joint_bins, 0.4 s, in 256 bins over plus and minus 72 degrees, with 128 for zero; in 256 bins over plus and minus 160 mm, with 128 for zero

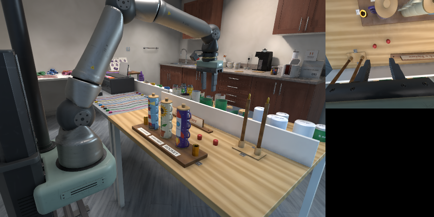R joints -7 23 -23 86 11 68 -17, 585 -84 292, 9 0 -100, -1 100 0, 44. Torso joints 497. Base. Camera -58 -618 455, 56 77 -31, 81 -58 1

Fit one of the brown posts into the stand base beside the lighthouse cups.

147 150 130 93 137 138 115 102 128 128 128 128
